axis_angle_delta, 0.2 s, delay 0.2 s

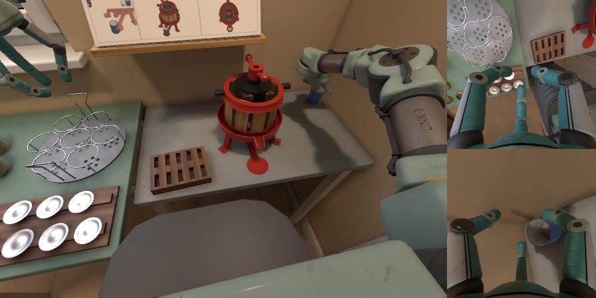R 714 -573 106, 41 -71 -58, -29 50 -82, 79, tips 0 -47 147, 41 24 146, -41 24 147. L 485 257 329, 6 -15 -99, 31 -94 16, 37, tips 0 27 146, 22 -13 146, -23 -13 146. Base. Head -11 51. Camera 101 -16 522, 61 -12 -78, -19 -98 0

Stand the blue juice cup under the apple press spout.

right position: 0.1 0.2 -0.3; rotation: -0.01 -0.81 -0.58 0.2; gripper: 7.9; thumb: 0.0 0.0 0.0; index: 0.0 0.0 0.1; middle: 0.0 0.0 0.0
left position: 0.0 0.1 0.0; rotation: -1.00 -0.08 0.06 0.1; thumb: 0.0 0.0 0.1; index: 0.0 0.0 0.0; middle: 0.0 0.0 0.0
base: 0.0 0.0 0.0
